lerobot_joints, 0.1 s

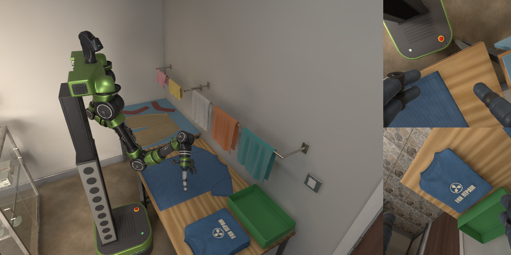R joints 32 15 118 -53 -112 -109, 413 -549 433, 13 -24 -96, 63 77 -11, 126, tips 0 -75 146, 12 74 147, -12 74 147. L joints -54 -37 122 -35 -104 -64, 193 169 170, 0 0 -100, 43 90 0, 66, tips 0 42 146, 12 -41 146, -12 -41 146. Torso joints 823. Base. Camera 61 -1372 1349, 33 77 -54, 92 -38 3
{"right_j1.pos": 32.4, "right_j2.pos": 15.3, "right_j3.pos": 117.8, "right_j4.pos": -52.7, "right_j5.pos": -112.2, "right_j6.pos": -108.7, "right_grip.pos": 100, "right_thumb_x.pos": 0.0, "right_thumb_y.pos": -74.8, "right_thumb_z.pos": 145.6, "right_index_x.pos": 11.5, "right_index_y.pos": 73.6, "right_index_z.pos": 146.7, "right_middle_x.pos": -11.5, "right_middle_y.pos": 73.6, "right_middle_z.pos": 146.7, "left_j1.pos": -54.4, "left_j2.pos": -36.9, "left_j3.pos": 121.5, "left_j4.pos": -35.2, "left_j5.pos": -103.9, "left_j6.pos": -63.7, "left_grip.pos": 52, "left_thumb_x.pos": 0.0, "left_thumb_y.pos": 42.1, "left_thumb_z.pos": 145.7, "left_index_x.pos": 11.5, "left_index_y.pos": -40.6, "left_index_z.pos": 146.5, "left_middle_x.pos": -11.5, "left_middle_y.pos": -40.6, "left_middle_z.pos": 146.5, "t1.pos": 823.5, "forward.pos": 0.0, "left.pos": 0.0, "turn_left.pos": 0.0}

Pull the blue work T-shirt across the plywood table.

{"right_j1.pos": 32.5, "right_j2.pos": 15.3, "right_j3.pos": 117.8, "right_j4.pos": -52.6, "right_j5.pos": -112.1, "right_j6.pos": -108.7, "right_grip.pos": 100, "right_thumb_x.pos": 0.0, "right_thumb_y.pos": -74.8, "right_thumb_z.pos": 145.6, "right_index_x.pos": 11.5, "right_index_y.pos": 73.6, "right_index_z.pos": 146.8, "right_middle_x.pos": -11.5, "right_middle_y.pos": 73.6, "right_middle_z.pos": 146.8, "left_j1.pos": -54.6, "left_j2.pos": -36.8, "left_j3.pos": 121.5, "left_j4.pos": -35.2, "left_j5.pos": -104.2, "left_j6.pos": -63.5, "left_grip.pos": 52, "left_thumb_x.pos": 0.0, "left_thumb_y.pos": 42.4, "left_thumb_z.pos": 145.7, "left_index_x.pos": 11.5, "left_index_y.pos": -41.0, "left_index_z.pos": 146.5, "left_middle_x.pos": -11.5, "left_middle_y.pos": -41.0, "left_middle_z.pos": 146.5, "t1.pos": 823.5, "forward.pos": 24.9, "left.pos": -4.3, "turn_left.pos": -6.5}
